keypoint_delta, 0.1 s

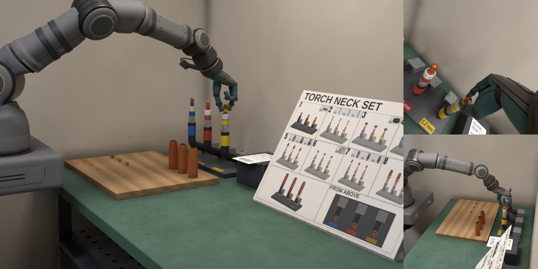R 70 201 1523, 2 100 3, 85 -4 52, 7, tips 13 26 104, 14 54 105, 6 38 58. Base. Camera 396, 0 18 98, 100 -1 0

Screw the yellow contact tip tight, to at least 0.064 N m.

R500500500504499502496499497t489504500i509497500m500500500
